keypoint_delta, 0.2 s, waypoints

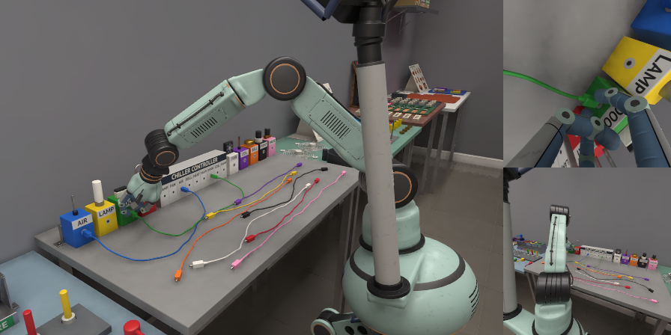R -334 491 964, -43 86 27, -71 -51 48, 29, tips 0 28 101, 17 9 146, -17 9 147. Base. Camera 1354, 0 34 94, 100 -1 0

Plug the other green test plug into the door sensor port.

R506501493505501499505503500t500500501i500500500m500499499 B500500500
